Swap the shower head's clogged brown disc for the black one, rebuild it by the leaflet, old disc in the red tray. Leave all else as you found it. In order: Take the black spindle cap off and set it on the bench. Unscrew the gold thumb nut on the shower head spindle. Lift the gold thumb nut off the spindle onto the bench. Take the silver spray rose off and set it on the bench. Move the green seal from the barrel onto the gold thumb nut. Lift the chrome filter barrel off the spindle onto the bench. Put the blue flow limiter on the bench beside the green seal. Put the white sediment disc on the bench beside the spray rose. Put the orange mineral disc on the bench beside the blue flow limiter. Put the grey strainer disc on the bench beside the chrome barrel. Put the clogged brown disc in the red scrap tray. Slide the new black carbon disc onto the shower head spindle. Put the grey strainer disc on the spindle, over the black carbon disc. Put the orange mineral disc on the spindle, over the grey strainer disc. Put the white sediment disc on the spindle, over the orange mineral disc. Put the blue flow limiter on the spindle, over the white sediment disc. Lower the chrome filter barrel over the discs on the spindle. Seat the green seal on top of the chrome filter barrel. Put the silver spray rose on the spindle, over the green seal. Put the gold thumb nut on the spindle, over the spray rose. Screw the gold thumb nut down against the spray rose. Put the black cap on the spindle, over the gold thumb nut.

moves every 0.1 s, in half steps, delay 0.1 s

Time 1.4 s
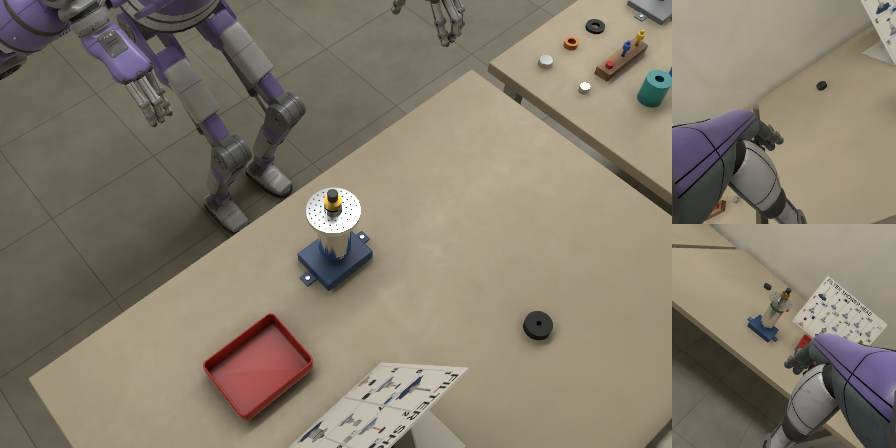C558 R415730463500600500573500431096t515488623i521606624m504606625r487607622e341730491 L538721494500600500428500569096t515512623i521394624m504394625r487393622e539704577

hold
Lm500502500
Li498500500m500519499r500511501
Li496500500m500544485r500542494
Li495500500m501556462r502564467
Lm502542456r503552448
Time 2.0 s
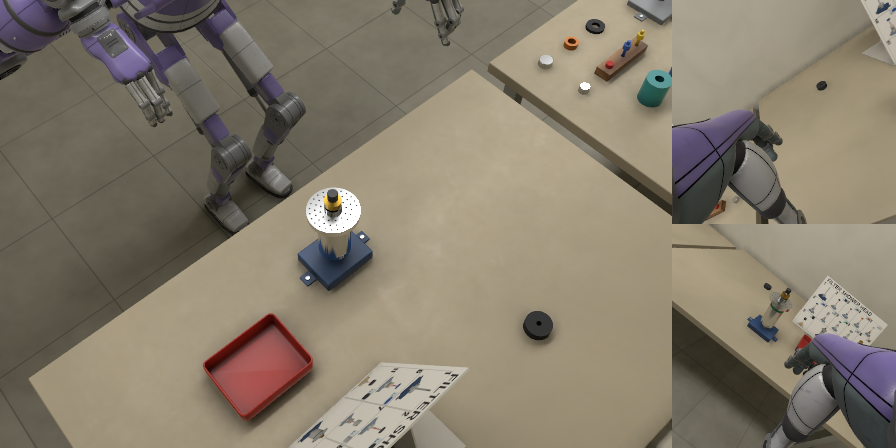C558 R415730463500600500573500431096t515488623i521606624m504606625r487607622e341730491 L538721494500600500428500569081t515512623i517394624m504438610r488436614e539704577

Li498500500m502519468r503525455
Lm501504487r501503475
Lm501501494r500500492
Li500501500m500500495r500499496
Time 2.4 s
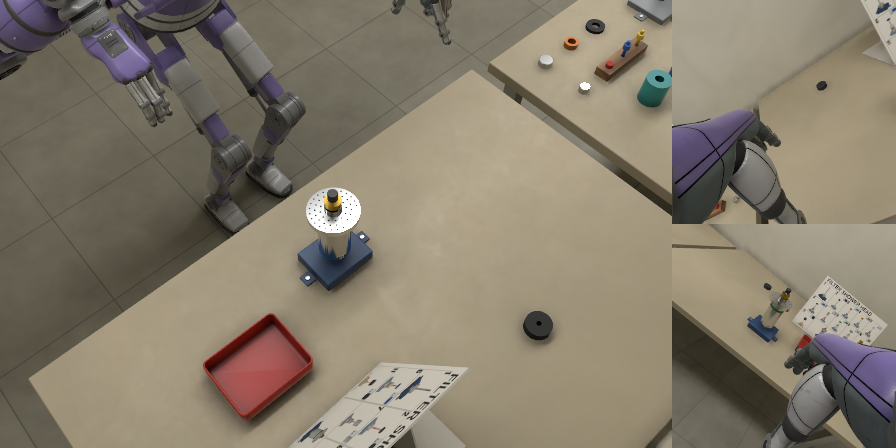C558 R415730463500600500573500431096t515488623i521606624m504606625r487607622e341730491 L538721494500600500428500569071t515512623i516395624m506456578r490460568e539704577

R514496498500492500500t500506501i500494501m500494500r500494500 L491500497500504500500t500494501i500506501
R536492495500480500500t500511501i500489501m500488500r500488500 L477500493500510500500t500489501i500511501r500500499
R555488492500472500500t500511501i500488501m500488500r500488500 L462500490500518500500t500488501i500515498
R565486490500466500500t500512500i500488500m500488500r500488500 L449500485500524500500t500489499i499514492
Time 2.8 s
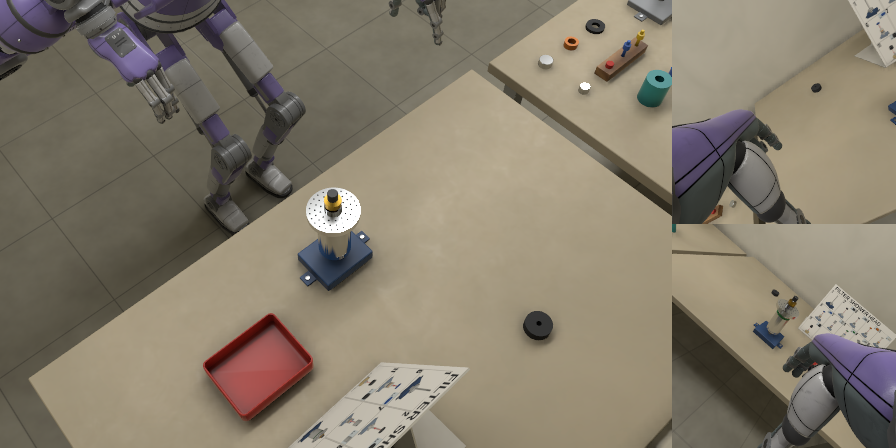C558 R422729462500600500581500441083t515498624i521595626m504596625r488596622e344726486 L533721492500600500433500574055t515502624i516407625m506456574r490460566e539705576

R571486489500462500500t500512500i500489500m500488500r500488500 L441500483500526500500t500489493i500513485
R569486488500462498500t500512500i500489500m500488500r500488500 L441500483500526500500t500487485i501511485
R571484489500462498500t500513500i500489500m500488500r500488500 L441500483500528500500t500489484i501510490
R571484489500464498500t500511500i500489500m500488500r500488500 L441500485500528500500t500491488i501510496
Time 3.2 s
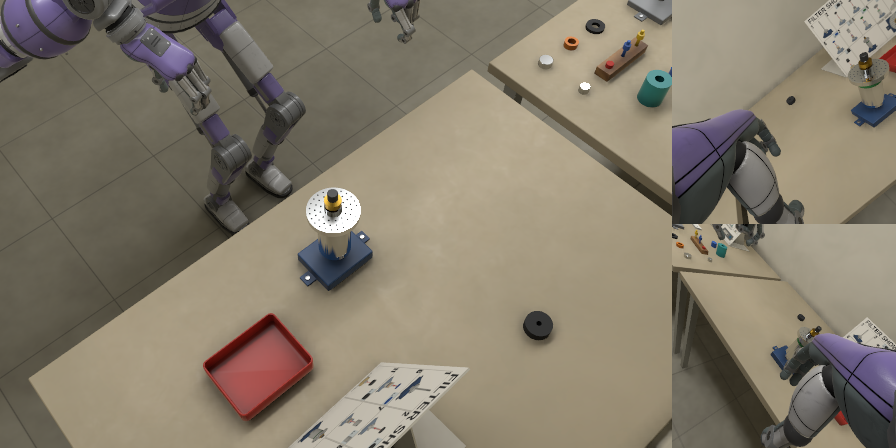C558 R437725459500600500594500466055t515512624i521581626m504582625r488582622e353717478 L520721489501600500449500586031t516487612i516423608m506456574r490460566e537705572

R571484489500464500500t500501500i500499500m500499500r500495500 L441500485500528502500t501489495i500505500
R569486490500464500500t500503500i500497500m500499500r500495500 L441500485500526502500t502490498i501505500e489498483
R565486490500466498500t500501500i500496500m500497500 L449500485500522500500t501496499i500504500
R557488489500470498500t500504500e553480474 L460500488500518500500
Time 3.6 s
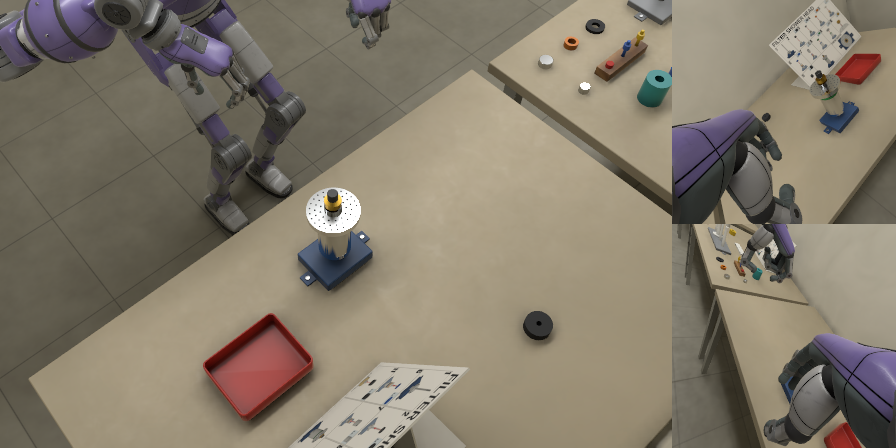C558 R452722457500600500600500493044t515517624i521575626m504577625r488574622e365708471 L508721485501600500467500594017t517476606i517431608m506456574r490460566e534705567

R538492494500480498500t500501500i500499500m500499500e538492482 L475500494500512502500t500501500
R516498498t500506499i500497499m500499499e515496494 Lt500498500
Rt500502500i500499500m500499500e500498500 L498498500t500497500
Rt500503500i500497500 Lt500499500i501502500m500500499r500500499
